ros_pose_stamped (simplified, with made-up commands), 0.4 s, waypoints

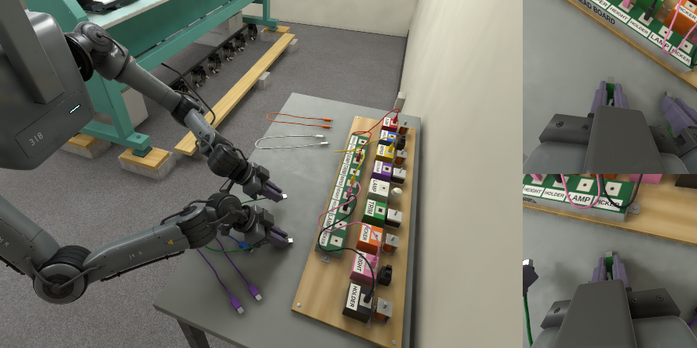R 675 -17 22, 67 22 -71, 31 -95 0, 15. L 632 117 49, 67 23 -70, 32 -95 0, 15. Base. Camera 739 -495 734, -18 70 -69, 97 24 0
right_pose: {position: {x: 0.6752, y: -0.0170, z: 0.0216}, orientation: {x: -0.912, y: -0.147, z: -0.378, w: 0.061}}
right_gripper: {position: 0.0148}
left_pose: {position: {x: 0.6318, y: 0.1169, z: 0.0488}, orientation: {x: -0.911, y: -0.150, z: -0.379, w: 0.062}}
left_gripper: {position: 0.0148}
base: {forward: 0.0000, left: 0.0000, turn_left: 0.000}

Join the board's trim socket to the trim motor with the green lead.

right_pose: {position: {x: 0.6695, y: -0.0393, z: 0.1215}, orientation: {x: -0.899, y: 0.050, z: -0.421, w: 0.113}}
right_gripper: {position: 0.0000}
left_pose: {position: {x: 0.6435, y: 0.1400, z: 0.1329}, orientation: {x: -0.860, y: -0.257, z: -0.438, w: -0.048}}
left_gripper: {position: 0.0000}
